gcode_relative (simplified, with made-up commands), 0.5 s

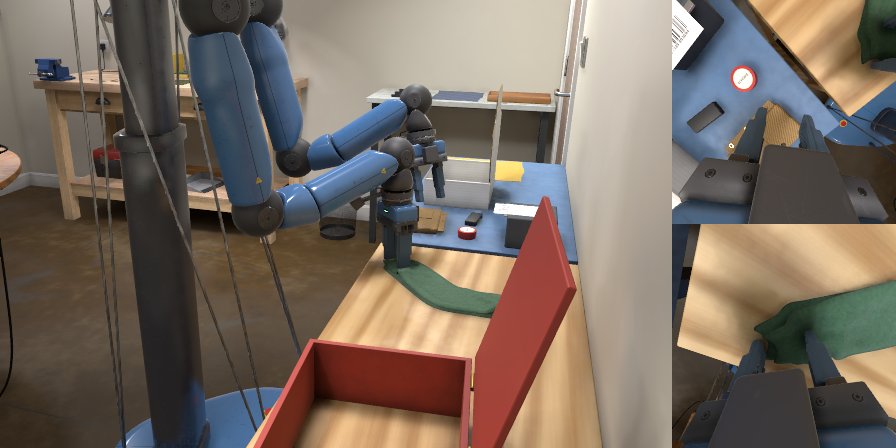R 400 -28 15, 3 -6 -100, 42 -91 6, 52. L 484 150 103, 18 -21 -96, -93 -36 -9, 43. Base. Camera 321 -1274 544, -4 94 -34, 100 4 0

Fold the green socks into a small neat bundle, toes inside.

T1 G91 G1 X5.4 Y-12.4 Z0.6 A-1.6 B-0.4 C0.0 S15.8
